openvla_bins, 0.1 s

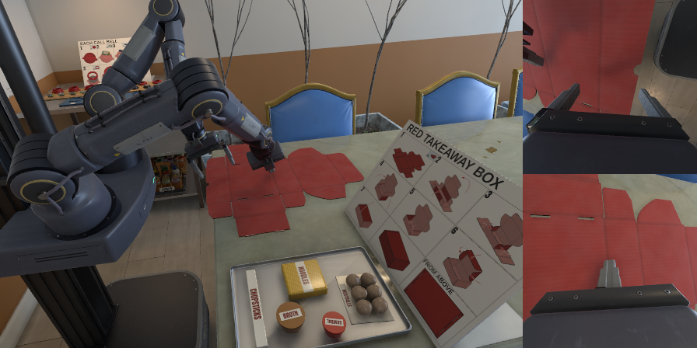R 34 -19 1060, 21 41 89, 93 -36 -6, 0. L -157 -21 1061, 38 76 52, -91 40 8, 110. Base. Camera 571, -5 -85 -52

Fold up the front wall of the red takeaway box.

124 134 123 128 118 143 0 129 130 129 128 128 128 255 128 128 128
